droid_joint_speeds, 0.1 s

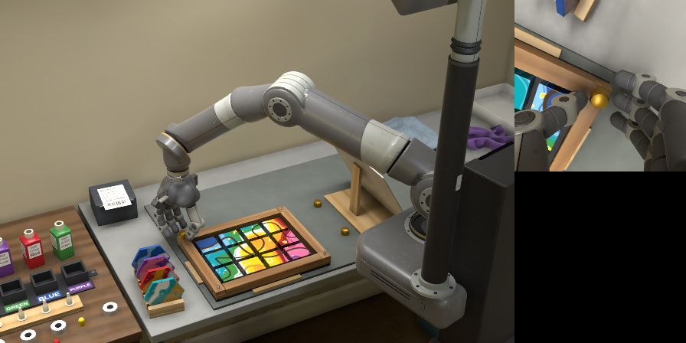R joints -24 65 -5 63 -11 61 -9, 713 258 67, 1 0 -100, 98 20 1, 32, tips 0 -28 175, 30 26 178, 0 26 178, -30 26 178. Torso joints 839. Base. Camera -825 1214 1363, 67 -53 -52, -63 -78 -1

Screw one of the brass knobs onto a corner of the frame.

[0.23, -0.02, 0.43, 0.04, -0.47, -0.04, -1.80, 0.79, 0.000, 0.000, 0.000, 0.000, 0.000, 0.000, 0.000, 0.000, 0.000, 0.000, 0.000, 0.000, 0.000, 0.000, 0.000, 0.00]
